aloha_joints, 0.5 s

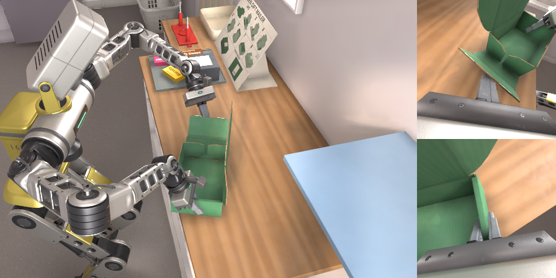R joints 114 37 -123 113 71 -60 -96, 495 -151 832, 47 -1 -88, -3 -100 0, 9. L joints 102 70 -108 107 -60 40 -38, 487 209 878, 38 -65 -66, -86 -51 0, 0. Torso joints 280. Base. Camera 567 -842 1817, -5 71 -70, 100 9 2
[1.789, 1.228, -1.890, 1.873, -1.049, 0.696, -0.663, 0.00, 1.990, 0.650, -2.141, 1.977, 1.241, -1.052, -1.678, 0.08, 0.280, 0.000, 0.000, 0.000]

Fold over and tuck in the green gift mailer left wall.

[1.988, 1.005, -1.942, 1.908, -1.240, 0.786, -0.187, 0.00, 1.989, 0.642, -2.139, 1.976, 1.243, -1.050, -1.686, 0.00, 0.280, 0.000, 0.000, 0.000]
